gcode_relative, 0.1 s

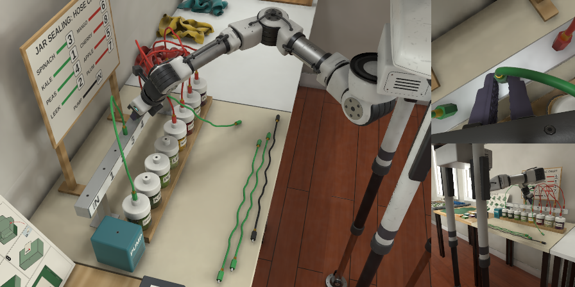R 895 21 995, 54 -18 -82, -34 -94 -1, 13. Base. Camera 381 1006 1896, 19 -70 -69, -97 -26 0

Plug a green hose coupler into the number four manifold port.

G91 G1 X0.0 Y0.0 Z0.0 A0.1 B0.1 C-0.1 S26.3
